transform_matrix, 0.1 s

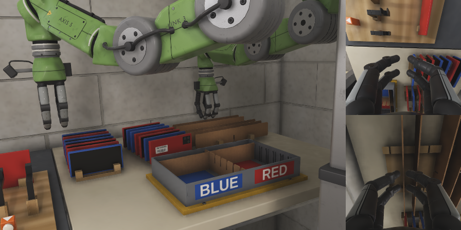R 595 -281 79, 0 0 -100, -98 20 0, 10, tips 18 -13 146, 18 13 146, -18 13 147, -18 -14 147. L 470 332 175, 0 0 -100, 98 -21 0, 16, tips 18 16 147, 18 -16 146, -18 -16 146, -18 16 146. Base. Camera -255 531 317, 78 -59 -20, -61 -79 -4
right matrix: -0.199 -0.980 -0.003 0.595 -0.980 0.199 0.001 -0.281 -0.001 0.003 -1.000 0.079; gripper: 0.010; thumb: 0.018 -0.013 0.146; index: 0.018 0.013 0.146; middle: -0.018 0.013 0.147; ring: -0.018 -0.014 0.147
left matrix: 0.212 0.977 -0.002 0.470 0.977 -0.212 -0.001 0.332 -0.001 -0.002 -1.000 0.175; gripper: 0.016; thumb: 0.018 0.016 0.147; index: 0.018 -0.016 0.146; middle: -0.018 -0.016 0.146; ring: -0.018 0.016 0.146
base: 0.000 0.000 0.000

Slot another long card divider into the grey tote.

right matrix: -0.198 -0.980 -0.003 0.595 -0.980 0.198 0.001 -0.280 -0.001 0.003 -1.000 0.069; index: 0.018 0.012 0.146; ring: -0.018 -0.014 0.146
left matrix: 0.212 0.977 -0.003 0.470 0.977 -0.212 -0.001 0.332 -0.001 -0.002 -1.000 0.175; thumb: 0.018 0.015 0.146; index: 0.018 -0.015 0.147; middle: -0.018 -0.015 0.147; ring: -0.018 0.015 0.147
